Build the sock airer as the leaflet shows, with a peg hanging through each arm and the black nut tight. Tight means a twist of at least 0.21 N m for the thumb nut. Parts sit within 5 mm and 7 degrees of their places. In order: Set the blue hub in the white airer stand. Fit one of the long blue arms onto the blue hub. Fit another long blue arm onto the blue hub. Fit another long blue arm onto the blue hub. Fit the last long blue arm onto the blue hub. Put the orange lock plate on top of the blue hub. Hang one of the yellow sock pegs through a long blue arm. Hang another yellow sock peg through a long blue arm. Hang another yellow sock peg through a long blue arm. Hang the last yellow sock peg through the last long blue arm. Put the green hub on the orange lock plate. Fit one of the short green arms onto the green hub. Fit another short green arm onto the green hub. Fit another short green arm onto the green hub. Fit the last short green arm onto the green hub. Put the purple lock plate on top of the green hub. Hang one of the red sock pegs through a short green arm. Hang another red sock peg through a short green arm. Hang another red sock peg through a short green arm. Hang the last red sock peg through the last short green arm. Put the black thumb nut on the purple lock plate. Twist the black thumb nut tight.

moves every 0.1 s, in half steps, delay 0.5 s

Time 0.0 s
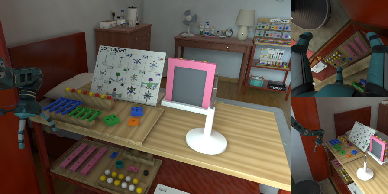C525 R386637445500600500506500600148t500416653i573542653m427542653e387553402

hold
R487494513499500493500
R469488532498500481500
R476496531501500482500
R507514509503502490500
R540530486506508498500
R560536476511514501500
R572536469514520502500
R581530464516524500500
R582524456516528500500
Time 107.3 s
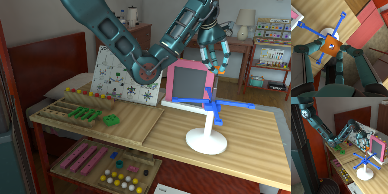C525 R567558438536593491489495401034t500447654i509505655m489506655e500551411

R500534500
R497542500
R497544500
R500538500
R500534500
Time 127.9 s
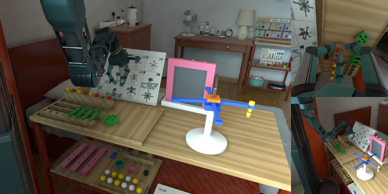C525 R469601505503600501439502421031t500477652i521512653m479512652e452563427

R434524529501492501500
R452518524501496501500
R469512517501498501500
R484506509
R493502504
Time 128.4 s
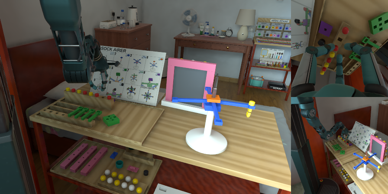C525 R445610512501600500459501409031t500477652i521512653m479512652e444561432

hold
hold
hold
hold
R501516499t500504500i495497499m504498500
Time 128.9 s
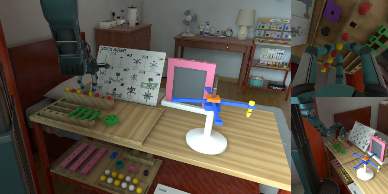C525 R431616519500600500465500407031t500477652i521512653m479512652e439557438

R501530499i495497499
R501528499497500500500t500504500i496497500m504498500
R500518500t500504500i497498500m504498500
R500508500500500500500t500501500i499500500m501499500
R500502500t500505498i493496497m507496497
Rt500510496i487492493m514492493
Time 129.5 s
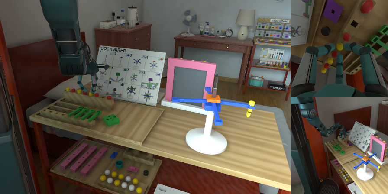C525 R431617519500600501464501407029t500478652i520511653m480512652e439557438

R500498500t500513494i483490490m518490490
R500484500
R500466500t500512494
R500448500
R503438497
R516430494
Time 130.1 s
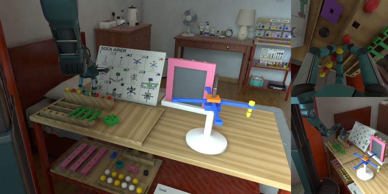C525 R431621519500600500465500407016t500484651i514508652m486508652e439557439

R535428491500504500500
R562436485499510501500
R585448478499516501500
R597456473499522501500
R598462472497528500500
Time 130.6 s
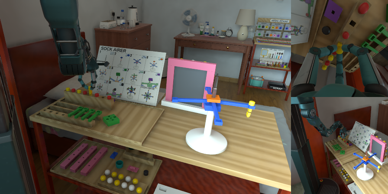C525 R431611519500600500465500407015t500484651i513508651m486508651e439557438

R599464473497530500500
R601466475499530501500
R601470475499530501500
R602472474497532500500
R602472474497532500500
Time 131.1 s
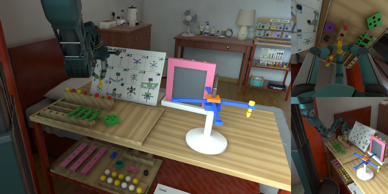C525 R448595514499600500454499411015t500484651i513508651m486508651e446559436

R602472474497530500500
R604474472499530499500
R604476472499532499500
R602478474499532499500
R602480474497532497500
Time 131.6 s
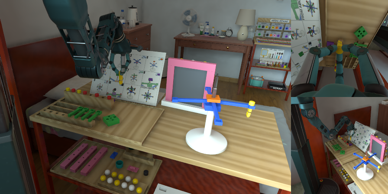C525 R476587507497600499431497428015t500484651i513508651m486508651e456558436

R604482472497532497500
R604482472497532497500
R604484472497532497500
R605486474497532497500
R605488474497532497500
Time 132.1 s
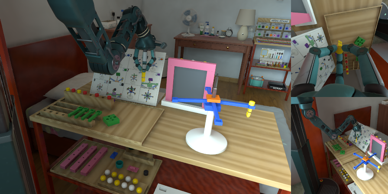C525 R503580500497600499413497451015t500484651i513508651m486508651e468555439

R604492472497532497500
R604494472499532496500
R604496472499532496500
R601498475499526496500
R592500477500518497500
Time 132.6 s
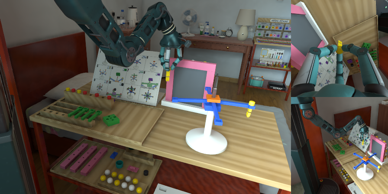C525 R531576492498600497402497479015t500484651i513508651m486508651e482547441

R572504482499510499500
R553504485499506499500
R533502492
R520500496
hold
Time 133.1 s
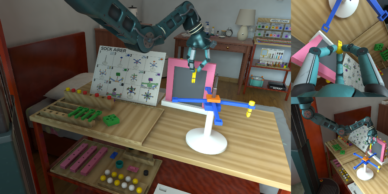C525 R559574485499600495400499507015t500484651i513508651m486508651e498534443

R503500500501500499500
hold
hold
hold
R501506499499504499500
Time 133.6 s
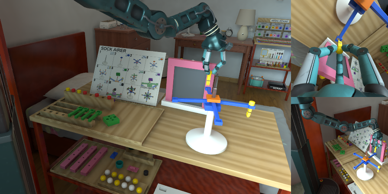C525 R572575481499600495401499513015t500484651i513508651m486508651e506524443

R501512499499506499500
R500518500
R500520500500502500500
R500520500
R500514500
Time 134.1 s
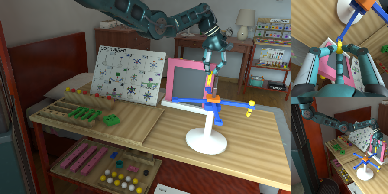C525 R573575481500600495401500513015t500484651i513508651m486508651e506524443

R500508500
hold
hold
hold
R500518497
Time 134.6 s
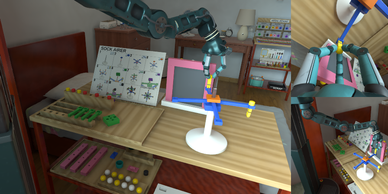C525 R573580481500600495401501516015t500484651i513508651m486508651e506524443

R500536497
R500544497
R500538500
R499528499
R499516499
hold
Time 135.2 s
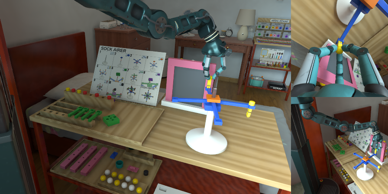C525 R573582481500600495401501516014t500484651i513508651m486508651e506524443

R500502500
hold
hold
Rt500509495i488493493m512493493
Rt500503499i496497498m504497498
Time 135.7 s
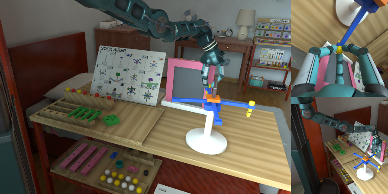C525 R573591480500600495401501516014t500484651i513508651m486508651e507523443

Rt500499500i501500500m499500500
Rt500499500
Rt500498500i501501500m499501500
Rt500498500i502501500m498501500
Rt500496500i504502500m497502500
Rt500498500
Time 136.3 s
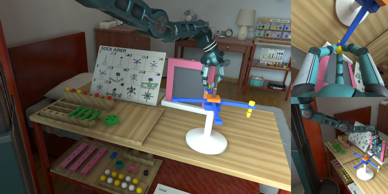C525 R573591480500600495401501516015t500484651i514508651m486508652e507523443

Ri502501500
hold
R500498500
R500484500
R497468503t500499500i501500500
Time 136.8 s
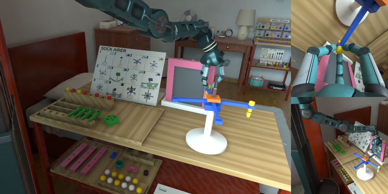C525 R573591480500600495401501516021t500481652i516509652m484509652e507523443

R480456510500498500500t500498500i502501500m499501500
R455454519501496501500
R432488523501492501500t500498501i502501501
R419528521501492501500m499501501
R421560514503492503500m499501500
R430574506504492502500
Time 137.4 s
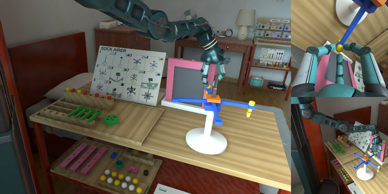C525 R573588481500600495401501516026t500479652i518511652m481511652e506524443

R446580500506492500500
R458580497504492499500
R472566498504494499500
R482552497
R492534499
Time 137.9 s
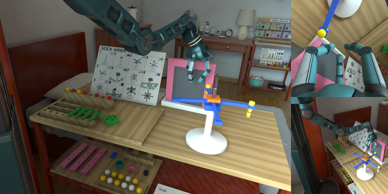C525 R556589486499600496401500510031t500476653i521512653m480512653e494539441

R496520501
R499508501
hold
hold
hold
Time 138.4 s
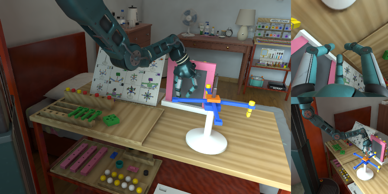C525 R546607485500600500400500504031t500476653i521512653m479512652e485550436

hold
B500500502
B500500508
B500500518
R500500500 B501500528
R498500501500498500500 B501500537
B500500546
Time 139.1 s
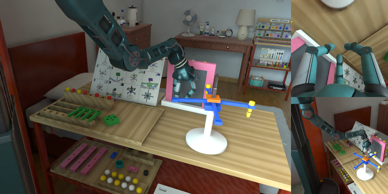C525 R545610485500600500400500504031t500476653i521512653m479512652e485550436

R498500501 B500500554
B500500559
B501500565
R498500501 B501500570
B501500575
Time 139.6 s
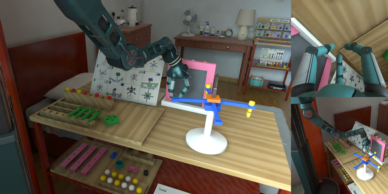C525 R537610494500600500400500496031t500476653i521512653m479512652e481550439

B501500579
B501500581
B501500582
B501500583
B501500581
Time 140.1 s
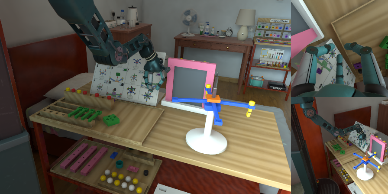C525 R509610515500600500404500473031t500476653i521512653m479512652e466550449

R500500500 B501500579
B501499576
B501499572
B501499566
B501499559
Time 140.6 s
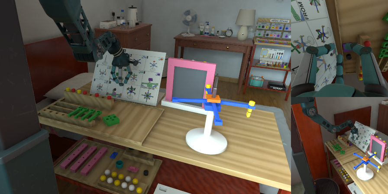C525 R466610532500600500416500446031t500476653i521512653m479512652e445550457

B501499554
R502500500 B501499546
B501499537
R502500501 B501499528
B501499519
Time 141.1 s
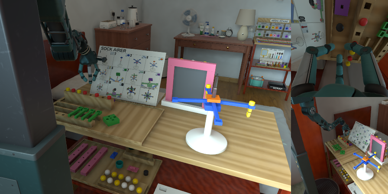C525 R423610536500600500434500425031t500476653i521512653m479512652e424550458

R504500499 B501499510
hold
hold
B500500500
E491500
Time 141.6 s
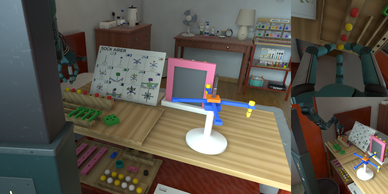C525 R401610533500600500446500416031t500476653i521512653m479512652e413550456

E468500
E436500
E403500
E376500
E360500
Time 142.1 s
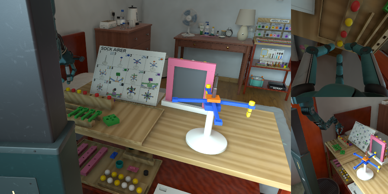C525 R397610532500600500448500414031t500476653i521512653m479512652e412550456

E358500
E369500
E393500
E427500
hold
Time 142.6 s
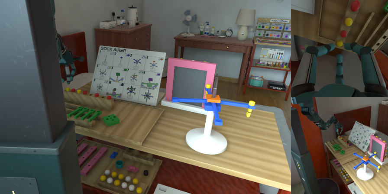C525 R397610532500600500448500414031t500476653i521512653m479512652e412550456

hold
hold
hold
hold
hold
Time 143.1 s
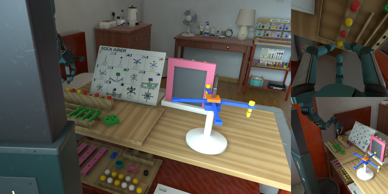C525 R397610532500600500448500414031t500476653i521512653m479512652e412550456

hold
R496518498
R492534497500498500500
R493532498
R494518500
R497508500
hold
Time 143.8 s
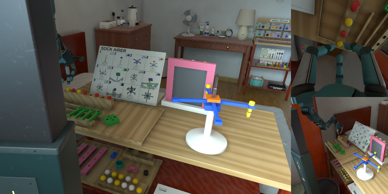C525 R397610532500600500448500414031t500476653i521512653m479512652e412550456

hold
hold
hold
R504504502
R507508502499502499500
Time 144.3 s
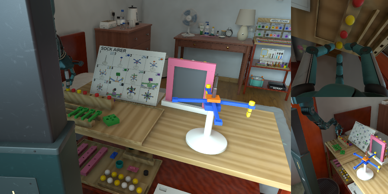C525 R396616532500600500449500414031t500476653i521512653m479512652e411550456

R507514502
R503520500
R500520500
R500516500
R500508500
hold
R500500500
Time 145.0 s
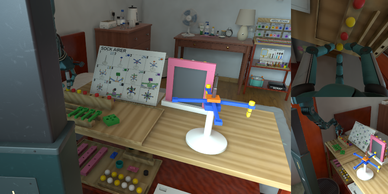C525 R397618532500600499448500414031t500476653i521512653m479512652e411549457

hold
Rt500503500i497498500m502499500
Rt500506500i495497500m504498500
hold
Rt500505500i495497500m504498500
Rm504498500
Rt500503499i497498499m503499499
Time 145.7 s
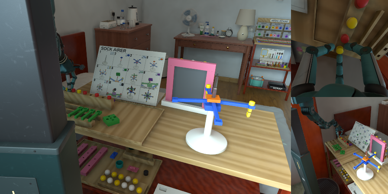C525 R397621532500600500448500414031t500476653i521512653m479512652e410548458

Rt500508496i490494494m509495495
Rt500512494i485491491m514492492
R500498500i486492492m513493493
R500484500t500512494i485491491m515491492
R500466500t500513493i484491490m516491491
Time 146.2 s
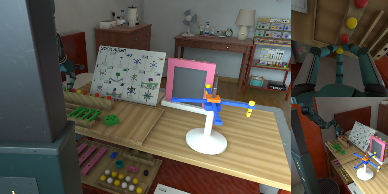C525 R397621532500600499448500414019t500483653i515509653m484509652e410548458

R500450500
R501438499501502501500
R516422494504508502500
R535416485508522503500
R566440471521552508500
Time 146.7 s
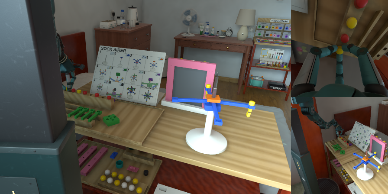C525 R397620532500600499448500414015t500485652i514508652m486508651e411548457

R587470460532580515500
R588490454534592521500
R576496459534594526500
R569500463535592531500
R567502464535592533500
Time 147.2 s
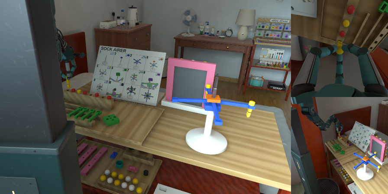C525 R400602531499600503442502418014t500485651i513508651m486508651e413553453

R568502462533590537500
R566498460533586543500
R568496459532584549500
R569494458532584552500
R568494456531582553500
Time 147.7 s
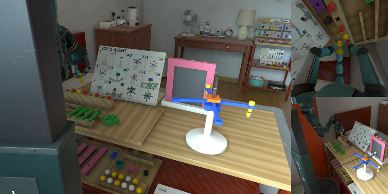C525 R421597521494593537401500486014t500485651i513508651m486508651e423564436

R567490455531580556500
R567488455530578559500
R570486452529578560500
R571482451527576561500
R568478450529576563500
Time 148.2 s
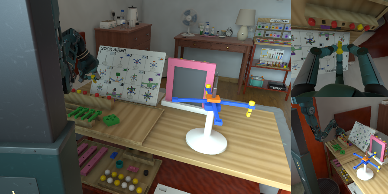C525 R439596511502575566428455553014t500485651i513508651m486508651e430569421

R568476450527576564500
R568474450523576565500
R570472449520576565500
R570472449517578565500
R568472450516578563500
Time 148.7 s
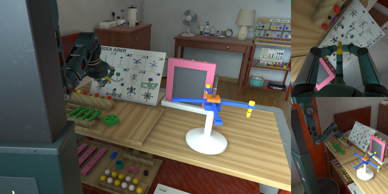C525 R458592499519560578510420559014t500485651i513508651m486508651e432571406

R565470453512578562500
R564470454509578559500
R561472457506576556500
R559476458504576553500
R561476460500578551500
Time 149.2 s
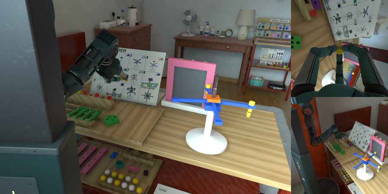C525 R475586486536560571577437514014t500485651i513508651m486508651e431571403

R562478461498580549500
R562480461497580548500
R565484459493584549500
R571486459489588547500
R581492458487586543500
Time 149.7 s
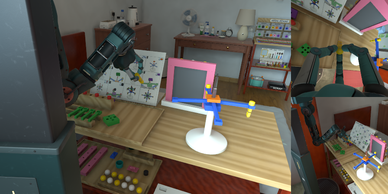C525 R494578472542579546581490442014t500485651i513508651m486508651e439570408

R588498454488578537500
R581504458488554526500i484491491m517491490
R564508467493530514500
R541510480497514505500
R522506489499508501500
